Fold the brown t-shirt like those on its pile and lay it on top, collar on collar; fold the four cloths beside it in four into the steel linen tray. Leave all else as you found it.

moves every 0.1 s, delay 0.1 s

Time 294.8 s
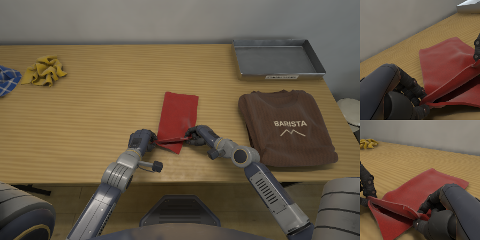C560 R503662319436577501478480596001t515539624i516565624m506544569r490541562l478540555e575622223 L469662318525592530500531405013t515467624i521440626m504438626r487435623l471435610e428617205 E500560

Rt500480500m500499505r500499503 Li500486499m501488499r501492499
Rt500492500i500503500r500500502l500500502 Lt500504500i500494500m501494500l501495499
Rr500500501
Rt500501500i500499500 Lt500499500
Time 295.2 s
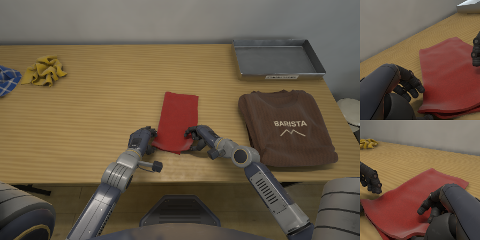C560 R503662319436577501478480596022t515521624i515573625m506543574r490540566l479540559e575622223 L469662318525592530500531405037t515479624i521427625m504427626r488427622l473425609e427617205 E500560

Rm500500501 Li500501500
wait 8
R505499495 L498499497
R511499491 L495499494
R517499489 L491498492
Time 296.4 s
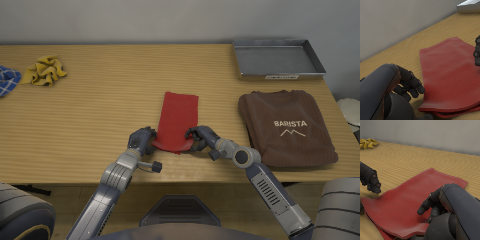C560 R505662317436577501478481596022t515521624i515573625m506543574r490540566l479540559e577620222 L468662317525592530500531405037t515479624i521428625m504427626r488427622l473425609e427616204 E500560

R519497489500500499500e518487491 L489496492500500501500
R517493493499502494500 L488492496498499503500
R513489498498504489500 L488489501495499504500
R511484503498505487500 L487484504493499505500
